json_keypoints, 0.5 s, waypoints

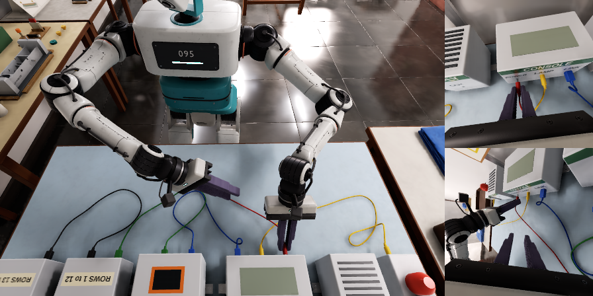R 514 161 930, -1 77 -64, 1 -64 -77, 29. L 624 327 828, 49 4 -87, 8 -100 -1, 11. Base. Camera 781 160 1544, -57 -5 -82, -7 100 -1
{"right": {"points": [515.0, 69.0, 1006.6, 513.9, 177.0, 948.8, 514.1, 145.3, 910.8]}, "left": {"points": [564.3, 321.4, 932.4, 624.9, 310.9, 828.2, 622.5, 342.2, 828.3]}, "base": [0.0, 0.0, 0.000]}

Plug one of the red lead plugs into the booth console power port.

{"right": {"points": [515.0, 69.0, 1006.3, 513.9, 177.0, 948.4, 514.2, 145.3, 910.4]}, "left": {"points": [581.1, 322.0, 932.9, 641.5, 317.2, 828.9, 639.9, 337.1, 829.0]}, "base": [-0.1, 0.0, 0.000]}
